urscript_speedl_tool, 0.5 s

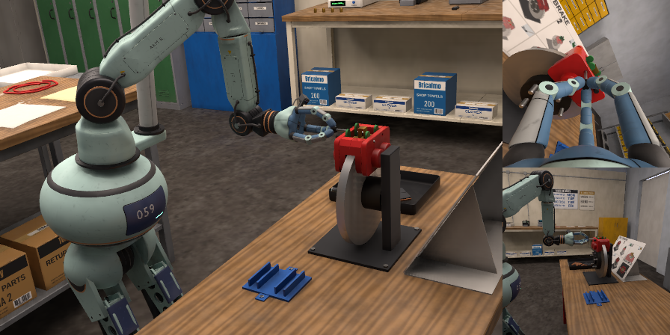R 151 466 1423, 83 0 -56, -49 -50 -72, 6, tips 0 -11 146, 8 5 146, -11 6 146. Base. Camera 749, -3 36 93, 100 10 0

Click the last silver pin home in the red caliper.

speedl(in_tool([0.000, -0.001, 0.023, 0.00, 0.00, 0.00]), a=5)
rq_move(247)
set_thumb([0.000, 0.000, 0.000])
set_index([0.000, 0.000, 0.000])
set_middle([0.000, 0.000, 0.000])
set_base([0.000, 0.000, 0.000])
